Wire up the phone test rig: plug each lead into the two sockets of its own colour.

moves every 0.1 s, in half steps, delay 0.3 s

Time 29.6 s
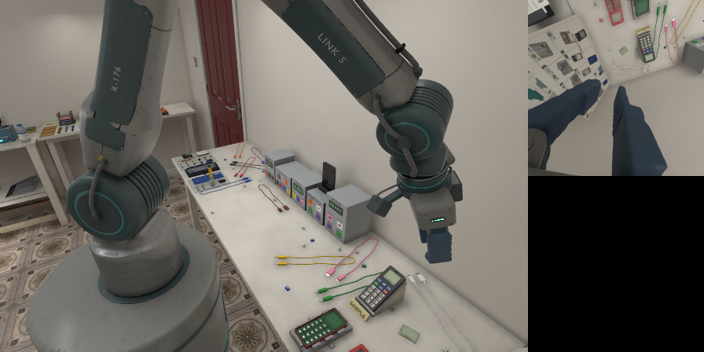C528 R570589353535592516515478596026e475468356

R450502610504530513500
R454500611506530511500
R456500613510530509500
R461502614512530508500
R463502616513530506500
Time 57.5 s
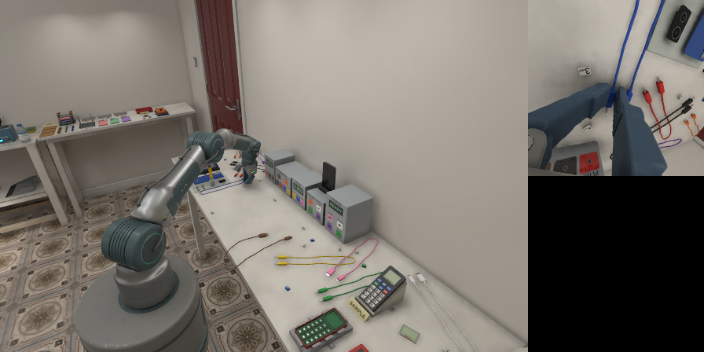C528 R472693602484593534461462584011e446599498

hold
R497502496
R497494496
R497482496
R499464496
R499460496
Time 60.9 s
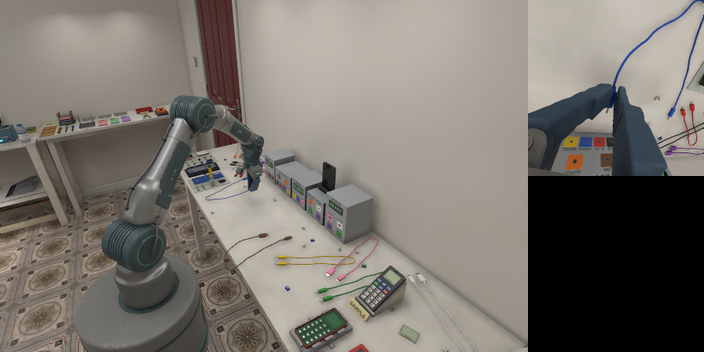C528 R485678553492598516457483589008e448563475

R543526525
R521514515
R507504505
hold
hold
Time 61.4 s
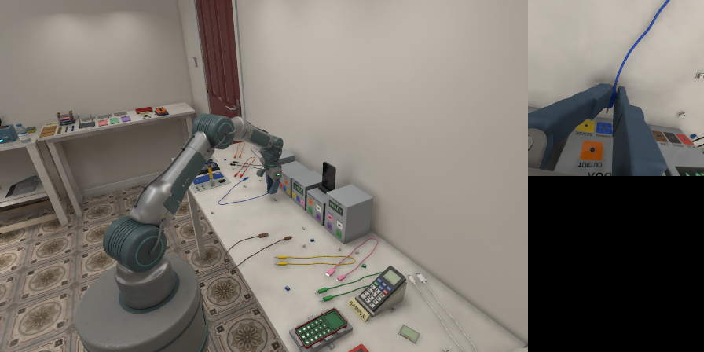C528 R505686558495599509457490590008e458580482

hold
hold
R500498500
hold
R498498500
hold
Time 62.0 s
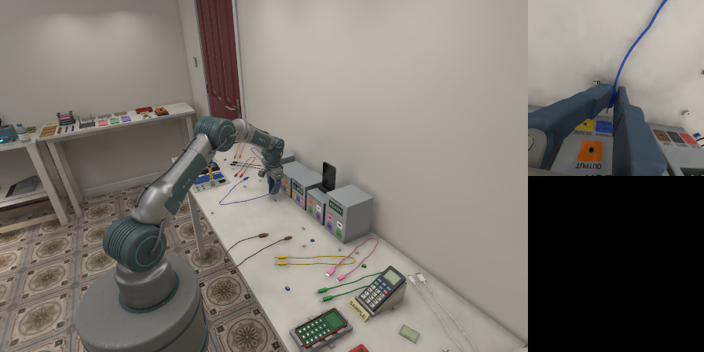C528 R506687559496599510457489590008e459581483

hold
hold
R517496507
R533496515
R535498514
R522498508
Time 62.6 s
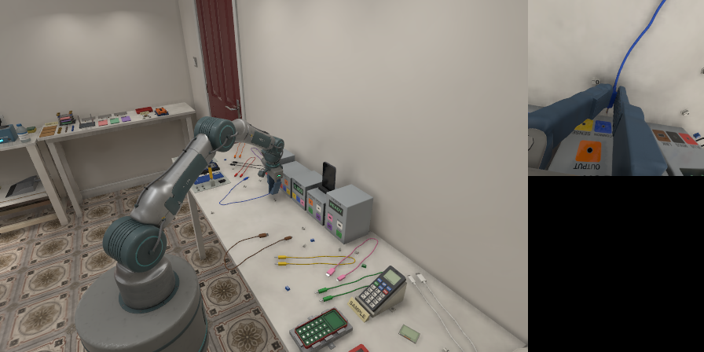C528 R506687560496599510457489590008e459581483

R511496504500498500500
R511496502
R515498506
R519500507
hold
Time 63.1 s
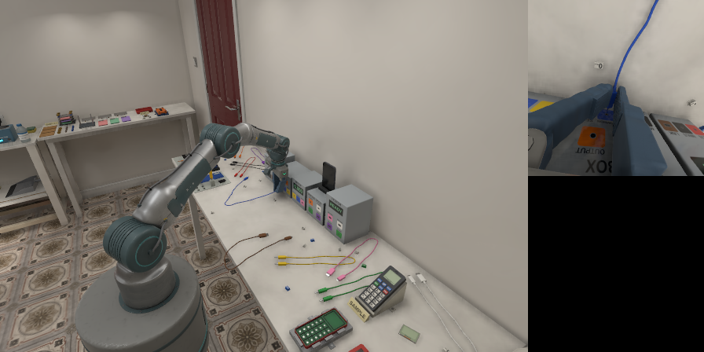C528 R512687563495599509457490589008e462588485

R508500501
hold
hold
R502498500502500500507
R500498498
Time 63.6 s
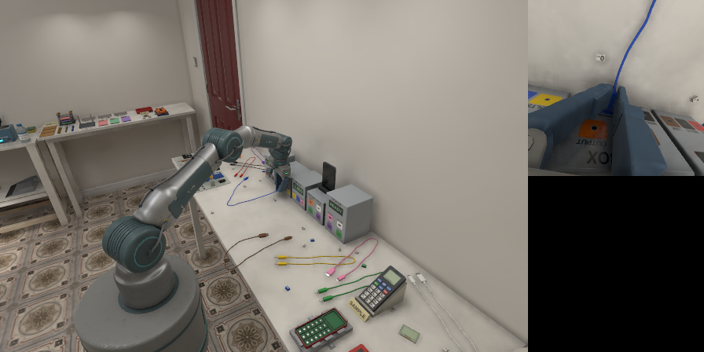C528 R514687564495599509456490589008e464593486

R495498495
R488496492500502498500
R473498486504502487500
R464500482512504476500
R472504480515504469500
R489508486515504471500
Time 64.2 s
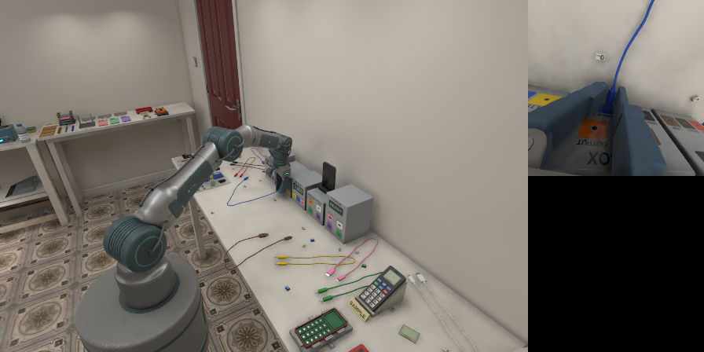C528 R514687564496599510456489589015e463591485

R501510494509502482500
R502502498
hold
hold
hold
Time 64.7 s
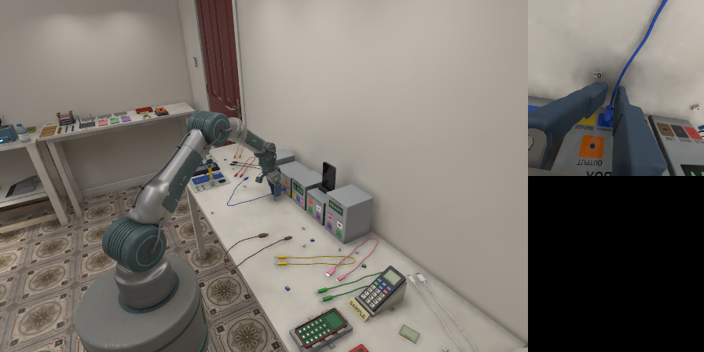C528 R509690561516597519457489590015e455576481

hold
R500496498502500498493
R502496498
R506496501
R513496504
R519494507
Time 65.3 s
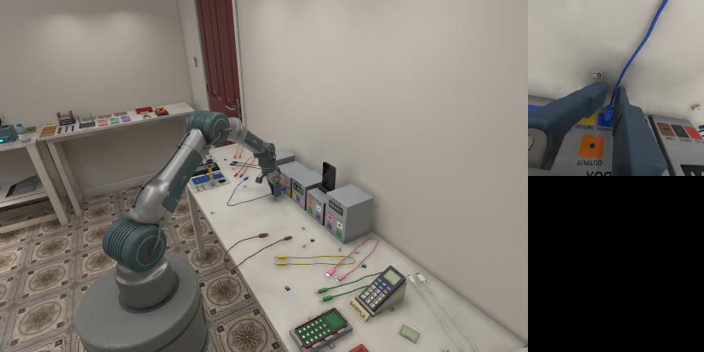C528 R510690561518596520457489589015e454575481

R526488510
R533486513
R533484515
R535484514
hold
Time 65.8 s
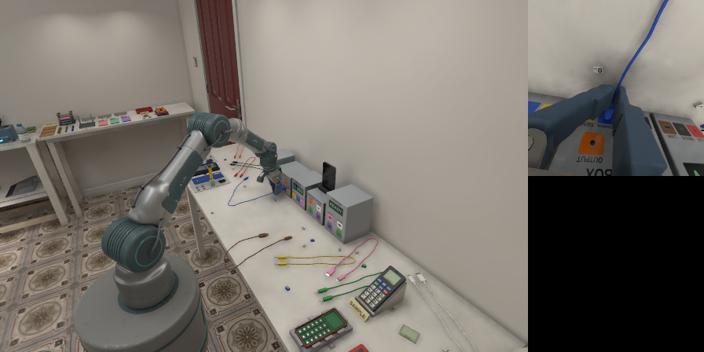C528 R511689562517597519456490589005e455577482

hold
R515490508505500495518
R500494500
R493492497
R489486494
R482468487
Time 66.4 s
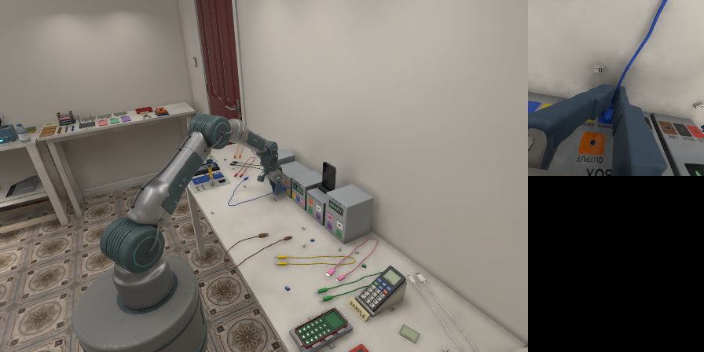C528 R511689562515597518457490590005e456579482

R471452483
R462442490502500500500
R456444505503500504500
R445456534504500510500
R433472562505498515500
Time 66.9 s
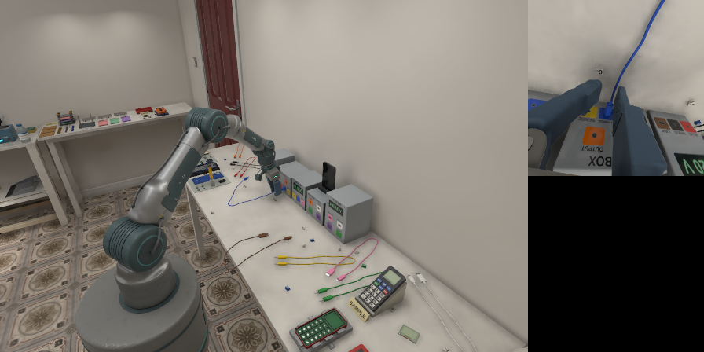C528 R508685561517596520457489589024e453571479

R425488584507496519500
R426494592510496521500
R426496592510496521500
R427496594510496523500
R428500591512496522500
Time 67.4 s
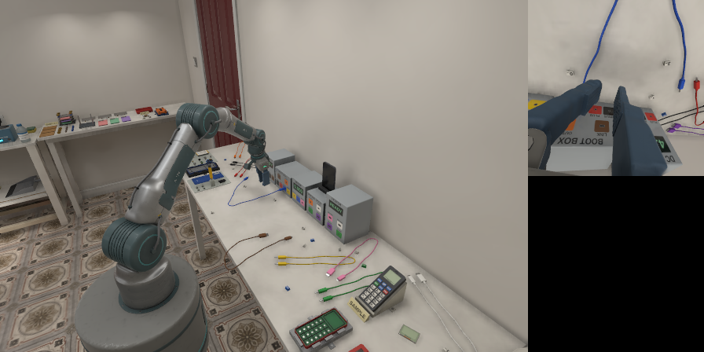C528 R494676572509597523457482588024e447570482

R432504589512496520500
R440514577509496517500
R452526565508496513500
R471536544506498509500
R486534527
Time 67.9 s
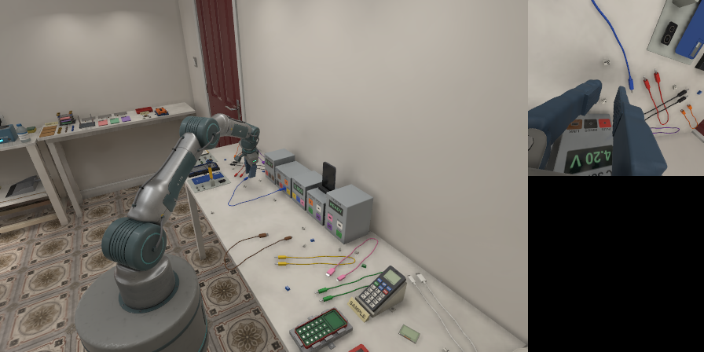C528 R476676595491595531459468585024e445584492

R496522511
hold
hold
hold
hold
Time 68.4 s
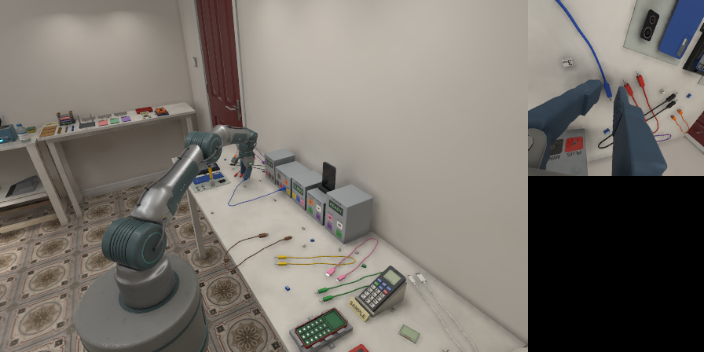C528 R469684606484593533459463584024e444599499

hold
hold
R499496494
hold
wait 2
R505476483
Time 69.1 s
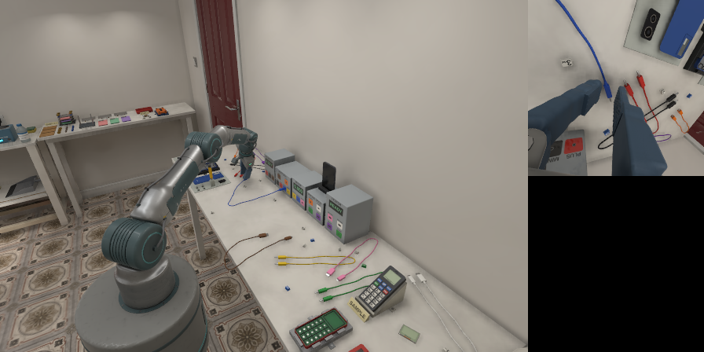C528 R469684606484593534460463583024e444599499

R512454465500498500500
R526444437502494500500
R536456415500492500500
R544468399500492500500
R545476395500490500500
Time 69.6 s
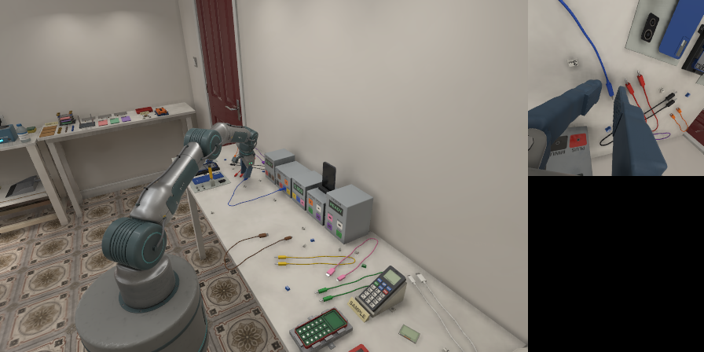C528 R470680604484593534459462583024e445593497

R544482391498488500500
R546484391498488500500
R546486391498488500500
R546488391498486500500
R546488391498486500500
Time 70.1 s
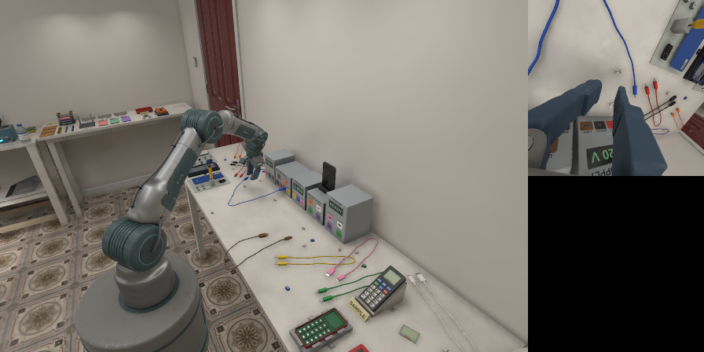C528 R481673580481592533453462579024e449573483

R546488391498486500500
R546486391498486500500
R547486393498486500500
R547488393498486500500
R546488391498486500500
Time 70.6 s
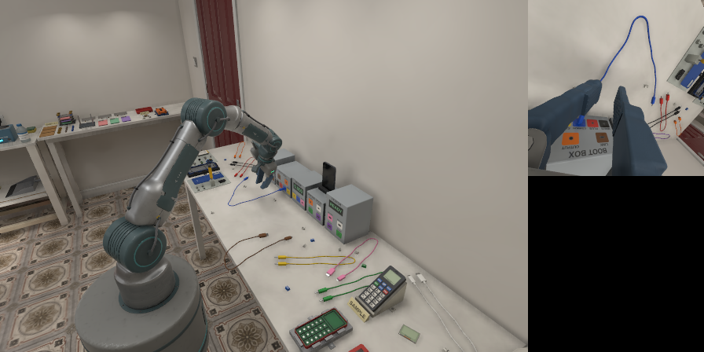C528 R492670553477592531444462574024e455562469

R546488391500486500500
R546488391500486500500
R549488392498486500500
R547488393498486500500
R547488393498486500500
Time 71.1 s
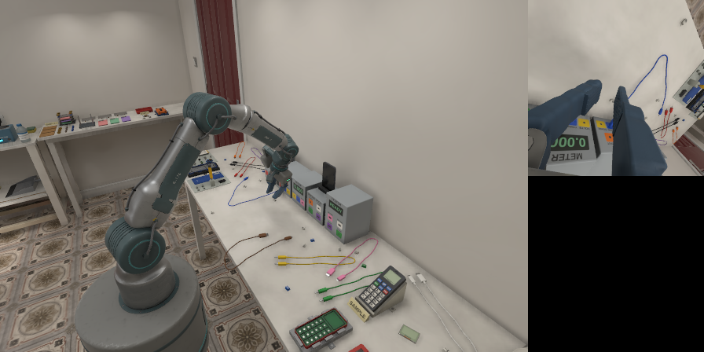C528 R504668526474592528436461566024e460556455

R547488393498488498500
R547490393498490498500
R543492397498490500500
R539496408498492500500
R533498421498492500500
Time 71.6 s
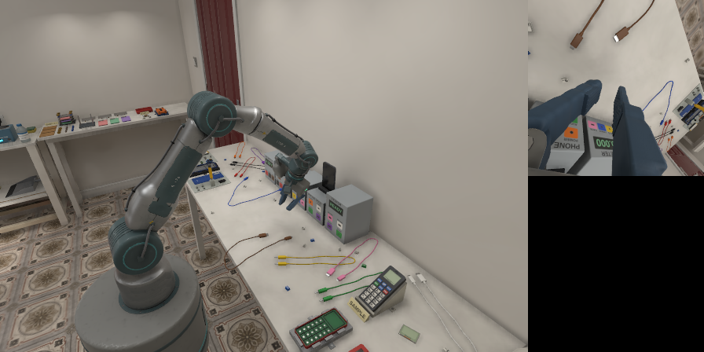C528 R516665499471592525429461558024e466553443

R526500437
R520502452
R511500472
hold
hold
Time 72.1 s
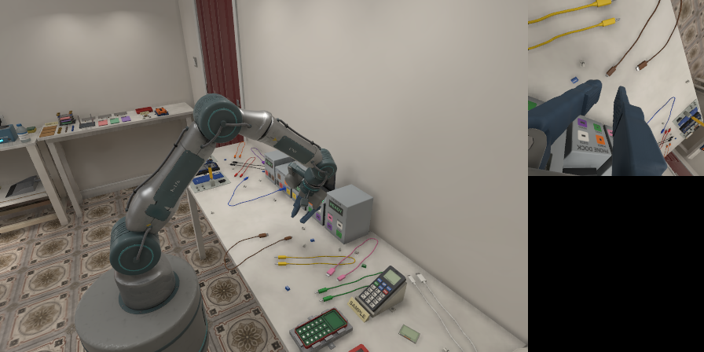C528 R525665477469592523425461554024e470553434

hold
hold
R498498500
hold
R496500503
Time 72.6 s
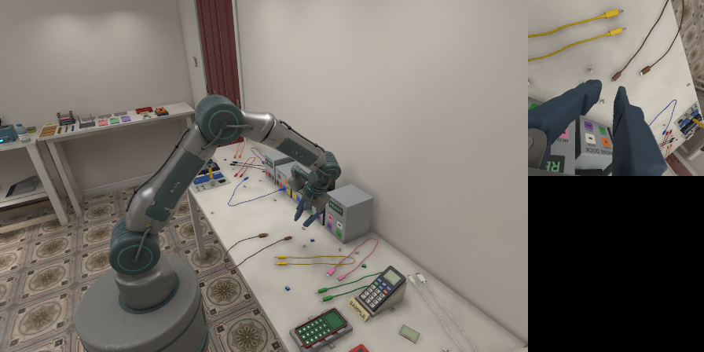C528 R527665474469592522425462554024e471554432

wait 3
R498496500
R498488500e504494501
R498472500e504478501
R498456500e502462502
R498444500e500456500
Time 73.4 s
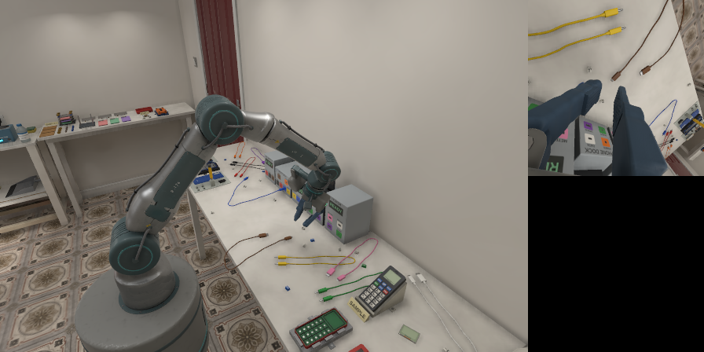C528 R527665474469592522425462554024e471554433

R498442500e500456500
R498448498e502458502
R498454498e504460501
R498458498e507462503
R498460500e507462503
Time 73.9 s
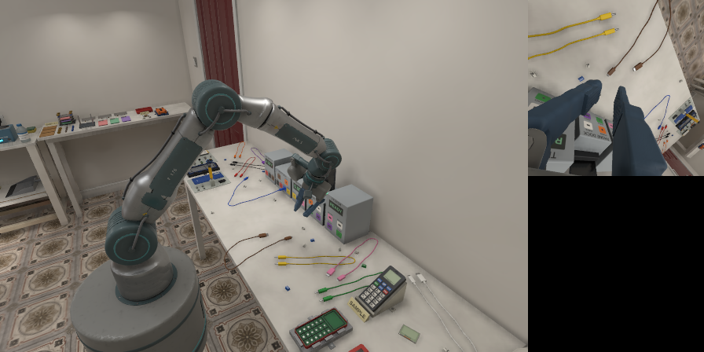C528 R527653474469592522425462554024e471544432

R498472500e509468505
hold
hold
hold
hold
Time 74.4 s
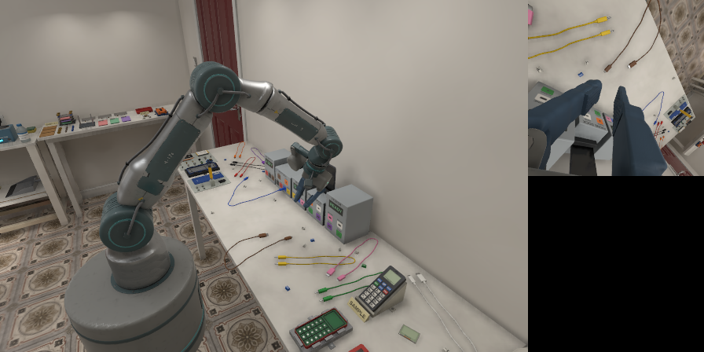C528 R527645474469592522425462554024e471534433

hold
hold
B500503500
B501509500
R496496501 B501517500
B502526500
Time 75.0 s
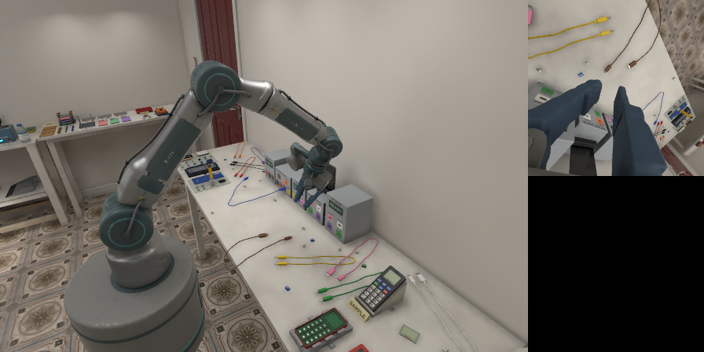C528 R527645474469592522425462554024e471533433

B502534500
B503542500
B503548500
B503555500
B503560500
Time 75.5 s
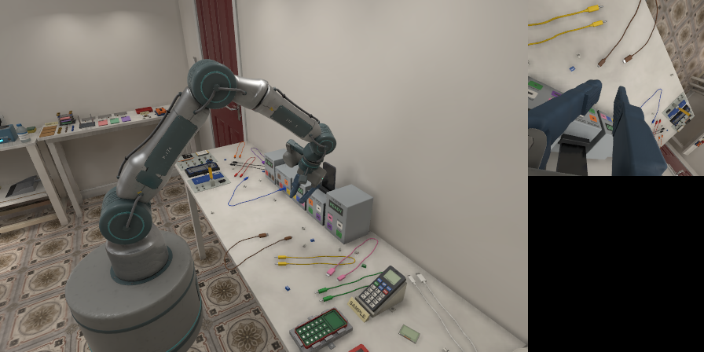C528 R523645483469592522425462554024e467533442

B504566500
B505570499
B505573499
B505575500
B504577500
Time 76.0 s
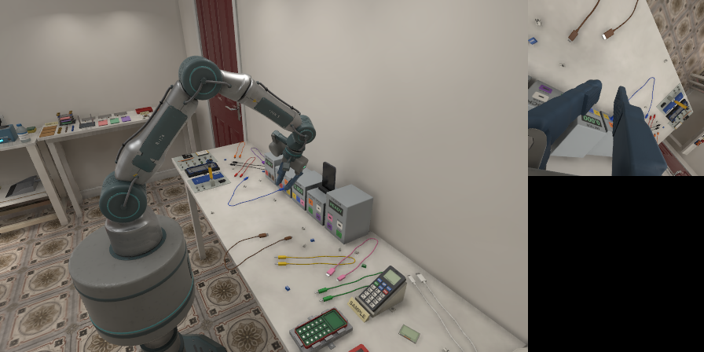C528 R511645508469592522425462554024e455533467

B505578500
B505577500
B505575500
B504573500
B504571500
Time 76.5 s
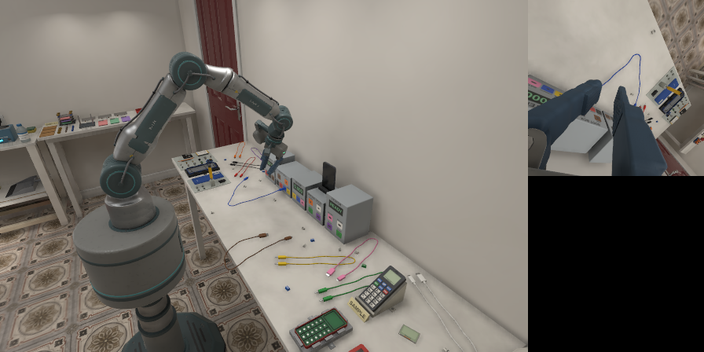C528 R494645542469592522425462554024e439533501

B504567500
B504562499
B504556499
B503550500
B503544500
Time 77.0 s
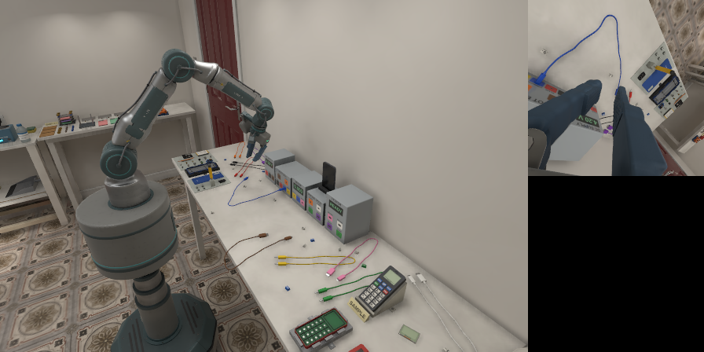C528 R479645575469592522425462554024e423533534

B502536500
B502528500
B501520500
B501512500
hold
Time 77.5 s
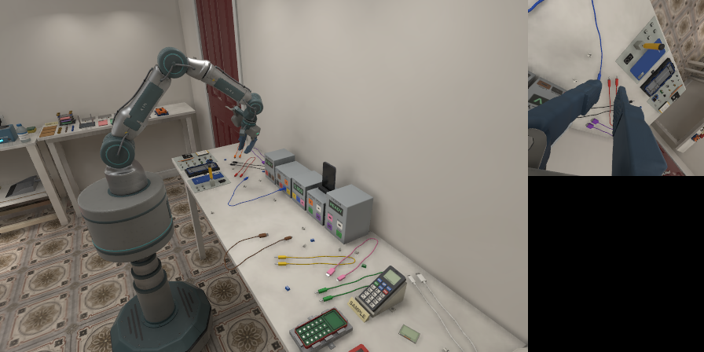C528 R468645598469592522425462554024e413533556

hold
hold
hold
hold
R500524502
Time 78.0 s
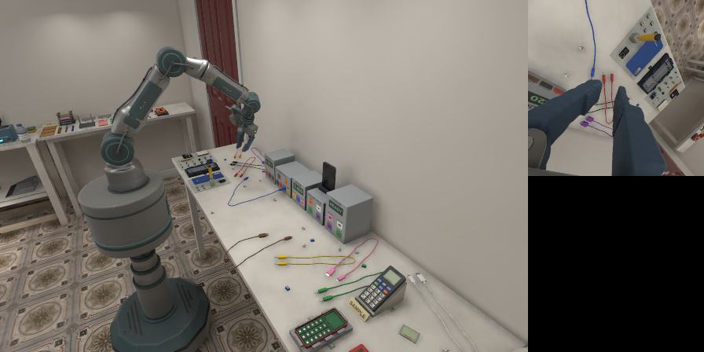C528 R466645602469592522425462554024e411533561

R502552502
R507582503
R507592503
R507598503500498498500
R505598503
